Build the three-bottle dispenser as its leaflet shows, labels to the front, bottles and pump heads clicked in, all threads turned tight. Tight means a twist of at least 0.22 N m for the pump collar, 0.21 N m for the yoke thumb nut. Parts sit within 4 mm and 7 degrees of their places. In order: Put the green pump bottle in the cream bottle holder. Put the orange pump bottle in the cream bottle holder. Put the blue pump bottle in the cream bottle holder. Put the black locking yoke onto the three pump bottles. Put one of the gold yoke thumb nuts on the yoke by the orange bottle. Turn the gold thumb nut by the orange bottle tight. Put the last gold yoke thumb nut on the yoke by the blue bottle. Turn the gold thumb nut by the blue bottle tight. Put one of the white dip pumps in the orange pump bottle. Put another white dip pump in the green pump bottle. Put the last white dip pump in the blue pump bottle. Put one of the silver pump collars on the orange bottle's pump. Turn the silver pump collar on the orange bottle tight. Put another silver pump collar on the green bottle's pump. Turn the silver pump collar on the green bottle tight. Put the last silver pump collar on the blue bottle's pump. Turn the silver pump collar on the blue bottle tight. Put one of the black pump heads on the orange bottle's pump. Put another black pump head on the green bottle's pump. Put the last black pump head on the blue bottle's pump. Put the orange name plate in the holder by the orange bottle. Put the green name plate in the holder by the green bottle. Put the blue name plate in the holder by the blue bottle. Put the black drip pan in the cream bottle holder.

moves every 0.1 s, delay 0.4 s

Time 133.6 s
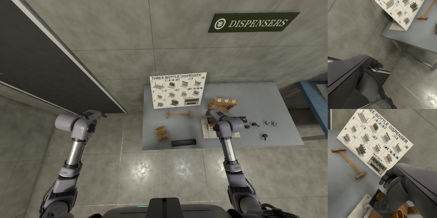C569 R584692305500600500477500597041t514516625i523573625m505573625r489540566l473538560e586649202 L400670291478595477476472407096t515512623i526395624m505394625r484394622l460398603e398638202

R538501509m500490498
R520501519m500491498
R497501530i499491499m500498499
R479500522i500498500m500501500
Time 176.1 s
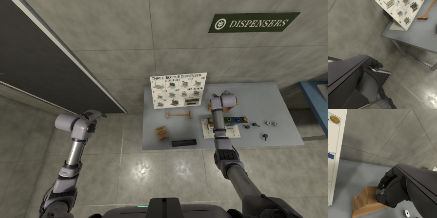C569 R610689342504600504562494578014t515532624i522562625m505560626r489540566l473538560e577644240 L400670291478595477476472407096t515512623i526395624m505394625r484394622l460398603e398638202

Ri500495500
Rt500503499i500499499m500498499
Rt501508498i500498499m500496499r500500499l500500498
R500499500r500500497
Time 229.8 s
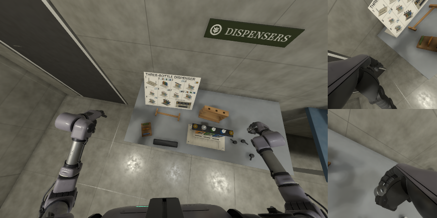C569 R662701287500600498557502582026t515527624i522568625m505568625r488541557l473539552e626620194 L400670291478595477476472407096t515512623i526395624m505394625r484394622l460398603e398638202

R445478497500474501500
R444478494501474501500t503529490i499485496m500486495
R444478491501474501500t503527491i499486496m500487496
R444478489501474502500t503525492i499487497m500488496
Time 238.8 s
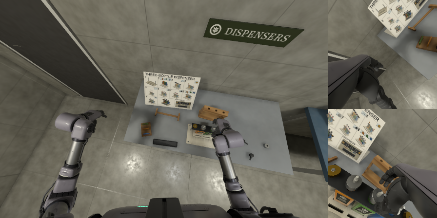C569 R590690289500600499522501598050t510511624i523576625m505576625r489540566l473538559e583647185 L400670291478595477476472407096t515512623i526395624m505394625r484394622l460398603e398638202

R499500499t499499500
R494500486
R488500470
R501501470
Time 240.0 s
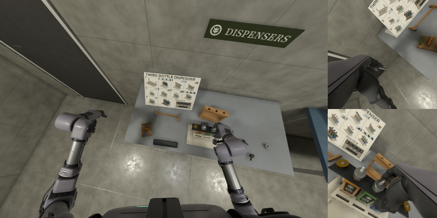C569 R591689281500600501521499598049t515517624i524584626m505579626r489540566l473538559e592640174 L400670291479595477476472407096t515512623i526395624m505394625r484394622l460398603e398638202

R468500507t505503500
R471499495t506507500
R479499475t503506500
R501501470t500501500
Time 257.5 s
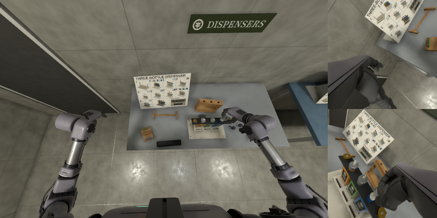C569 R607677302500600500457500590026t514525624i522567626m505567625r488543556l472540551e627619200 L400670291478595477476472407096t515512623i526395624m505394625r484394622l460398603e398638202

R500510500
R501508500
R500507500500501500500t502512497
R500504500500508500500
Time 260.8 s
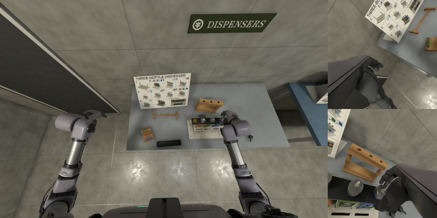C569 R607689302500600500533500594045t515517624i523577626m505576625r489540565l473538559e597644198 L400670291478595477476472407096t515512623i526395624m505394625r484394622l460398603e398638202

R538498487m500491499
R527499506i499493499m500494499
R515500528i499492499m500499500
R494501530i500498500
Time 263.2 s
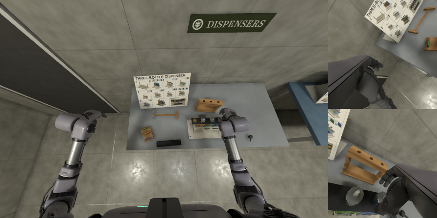C569 R604689308499600500533500594048t513513624i523576625m505576625r489540566l473538559e592647203 L400670291478595477476472407096t515512623i526395624m505394625r484394622l460398603e398638202

R539498487m500491499
R527499506
R514500527i499493499m500499500
R493501530i500498500
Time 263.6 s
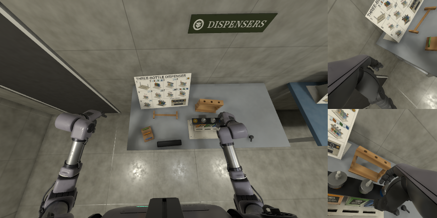C569 R603689300500600501533499594047t515518624i523576625m505584626r489540566l473538559e595644194 L399669291478595477476472407096t515512623i526395624m505394625r484394622l460398603e398638202

R478502518m500501500
R471502510i500501500
R470500512t505504500
R480499510t507509500
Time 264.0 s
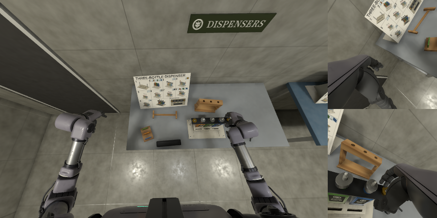C569 R614689302499600500533500594043t515517624i523576625m505575625r489540566l473538559e606639197 L400670291478595477476472407096t515512623i526395624m505394625r484394622l460398603e398638202

R494500504
Rt500501500
hold
hold
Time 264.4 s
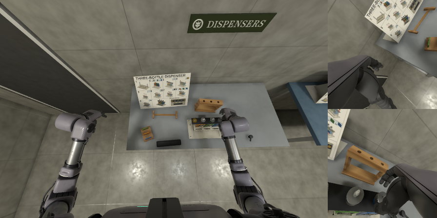C569 R604689308499600500533500594048t513513624i523576625m505576625r489540566l473538559e592647204 L400670291478595477476472407096t515512623i526395624m505394625r484394622l460398603e398638202

hold
hold
hold
hold
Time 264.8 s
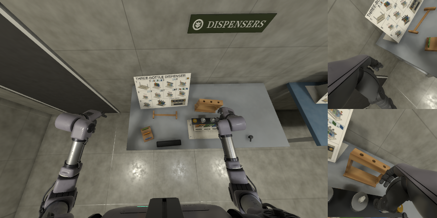C569 R603689309500600500533500594043t515518624i523576625m505576625r489540566l473538559e590648205 L400670291478595477476472407096t515512623i526395624m505394625r484394622l460398603e398638202

R491500484
R486500469
R502501471
R524500483
R538499486
R538499486m500491498
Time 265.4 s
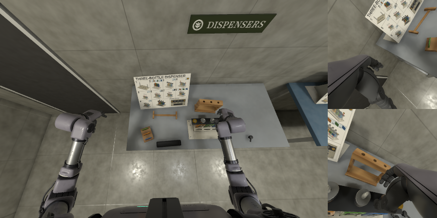C569 R600689305500600500533500594043t515518624i523576625m505576625r489540566l473538559e589648202 L400670291478595477476472407096t515512623i526395624m505394625r484394622l460398603e398638202

R528499506i499493500
R514499529i499492500m500499500
R493500531i500498500
R478502518
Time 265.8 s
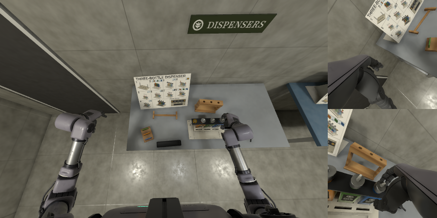C569 R607689298500600501533499594049t515518624i524583626m505580626r489540566l473538559e600641192 L400670291479595477476472407096t515512623i526395624m505394625r484394622l460398603e398638202

R471503510i500501500m500501500
R468501509
R470501494t507509501
R480500475t504506500
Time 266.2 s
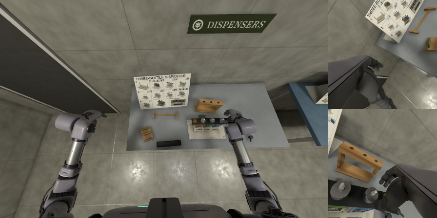C569 R612689306500600500533500594044t512516624i523575625m505576625r489540566l473538559e603641200 L400670291478595477476472407096t515512623i526395624m505394625r484394622l460398603e398638202

R503501471t501501500
R524500481t499499500
R538499487
R538498487m500491499
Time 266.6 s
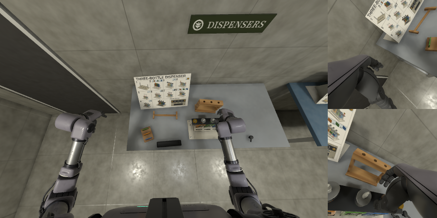C569 R600689305500600500533500594044t515517625i523576625m505577625r489540566l473538559e589648202 L400670291478595477476472407096t515512623i526395624m505394625r484394622l460398603e398638202

R528499506m500494499
R514500528i499494500m500498500
R493500531i500499500m500501500
R478502517m500501500
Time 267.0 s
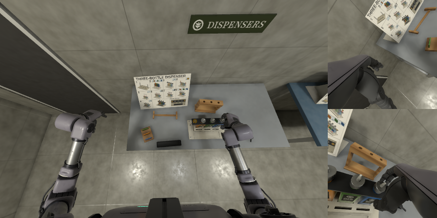C569 R609689297500600500533500594048t515517625i524583626m505578625r489540566l473538559e600641192 L400670291479595477476472407096t515512623i526395624m505394625r484394622l460398603e398638202

R471503509
R468501509t505504500
R471499494t507509500
R480500475
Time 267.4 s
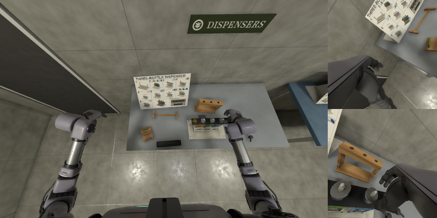C569 R612689306500600500533500594046t512515624i523576626m505576625r489540566l473538559e603641200 L400670291478595477476472407096t515512623i526395624m505394625r484394622l460398603e398638202

R503501471t500501500
R524500482
R538498486
R538498487m500491499
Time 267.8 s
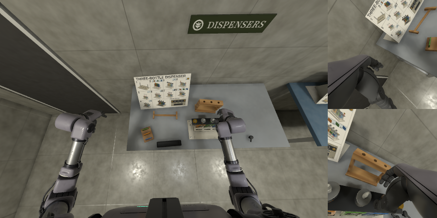C569 R601689307500600500533500594044t515517624i523576626m505576625r489540566l473538559e589648202 L400670291478595477476472407096t515512623i526395624m505394625r484394622l460398603e398638202

R527500506
R514500528i499493499m500499500
R493500530i500499500m500501500
R478502518
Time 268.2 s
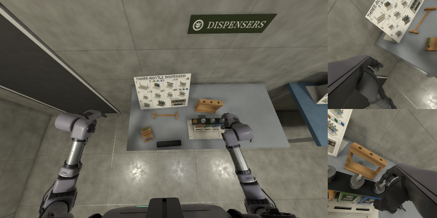C569 R609689297500600500533500594048t515518624i524584626m505578625r489540566l473538559e601641192 L400670291479595477476472407096t515512623i526395624m505394625r484394622l460398603e398638202

R471503510
R470501511501499500500
R482500504501490500500t511507500
R500500492500480500500t508509500
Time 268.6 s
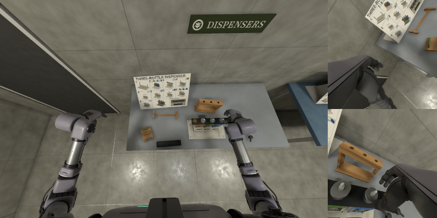C569 R613689305499600500533500594043t515518624i523575625m505576625r489540566l473538559e603641200 L400670291478595477476472407096t515512623i526395624m505394625r484394622l460398603e398638202

R513501483500473500500t502502500
R511501484500471500500t498500500i500498500m500498500
R507500490500480500500i499494500m500495500
Rt498499500i499491500m500492500
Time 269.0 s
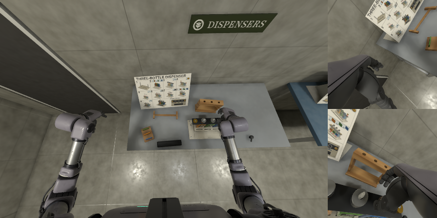C569 R603690308500600500527500596046t515516624i523576626m505576625r489540566l473538559e593646203 L399669291478595477476472407096t515512623i526395624m505394625r484394622l460398603e399638202

Ri499490500m500490500
Ri500497500m500489500
Rt500512498i500495498m500497498r500500499l500500499
Rt502529493i499487496m500492495r500500497l500500498
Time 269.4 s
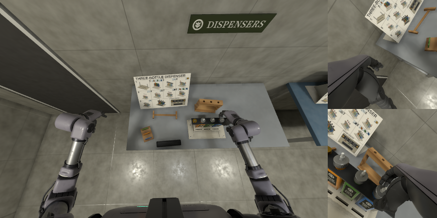C569 R607690302501600500491500600040t516518624i523572626m505573625r489540566l473538559e609636197 L400670291479595477476472407096t515512623i526395624m505394625r484394622l460398603e398638202

Rt504542484i498479493m500484491l500500497
Rt505540482i498477491m500481490r500500497
Rt506541481i498473490m500477490r500500497l500500498
Ri498472490l500500498
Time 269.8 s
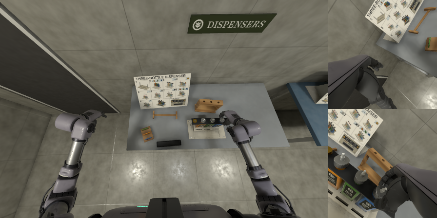C569 R607690302500600500491500600033t515519624i522568626m505566626r489540566l473538559e610636197 L400670291478595477476472407096t515512623i526395624m505394625r484394622l460398603e398638202

Rr500500497l500500498
R501500499500500500500t506541480i498473490l500500498
Rr500501497l500501498
hold
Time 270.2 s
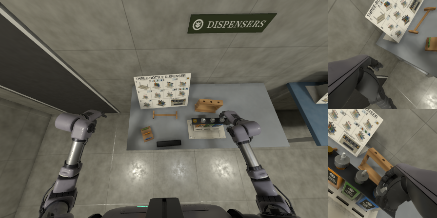C569 R607690302500600500491500600025t514527623i522567625m505566625r489540561l473538556e610636197 L400670291478595477476472407096t515512623i526395624m505394625r484394622l460398603e398638202

R500500499500501500500
R500500499500507500500t506540481i498474490m500479490r500501498l500501498
R501500499500513500500
R501500499500516500500
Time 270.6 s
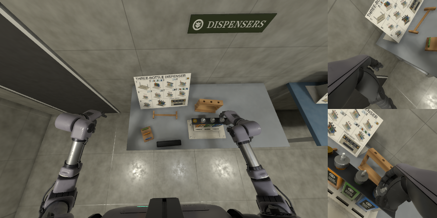C569 R607690302500600500491500600024t514527623i522567626m505565625r488541559l473538553e611636197 L400670291478595477476472407096t515512623i526395624m505394625r484394622l460398603e398638202

R501501500500517500500
R501500500499517499500t509539482i498475490m500479490r500501500l500501500
R501500499499516499500
R501500499500513500500t512539482i498477491
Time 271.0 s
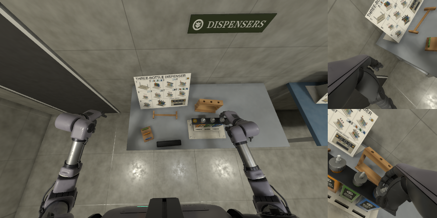C569 R607690302500600501503499600025t512527623i522567626m505566625r488542556l472540551e608637196 L400670291478595477476472407096t515512623i526395624m505394625r484394622l460398603e398638202

R502500499500509500500
R502500499499507499500
R501500499499506499500
R501500500500499500500t514540482i498477491
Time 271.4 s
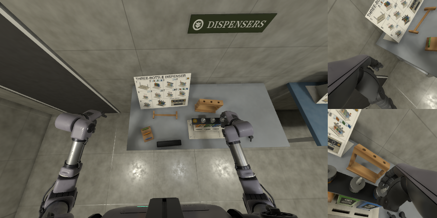C569 R607690302500600500525500597024t509527623i522566625m505566625r488543556l472540551e600642197 L400670291478595477476472407096t515512623i526395624m505394625r484394622l460398603e398638202

hold
hold
hold
Rt514540481
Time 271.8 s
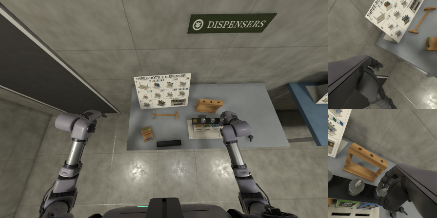C569 R607690302500600500533500595024t510527623i522566625m505566625r488543556l472540551e597644197 L400670291478595477476472407096t515512623i526395624m505394625r484394622l460398603e398638202

Rt512533487i498481493m500483492
Rt505513497i499493498m500493498
Rt499500500i500501500m500500501
Rt500499500m500501500
Ri500501500
Rt501500500m500501499
Rt501498500i500502500m500502500
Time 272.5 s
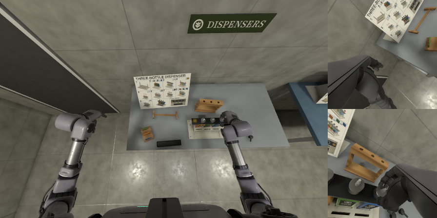C569 R607690303500600500529500596026t511525624i522566625m505566625r488543556l472540551e598643197 L400670291478595477476472407096t515512623i526395624m505394625r484394622l460398603e398638202

Rt502494500i501506500m500506500r500499502l500499502
Rt503492500i501509499m500508500r500498506l500499504
Rt503496501i501506500m500505500r500497507l500499504
Ri500502500r500498506l500499505
Rr500499504
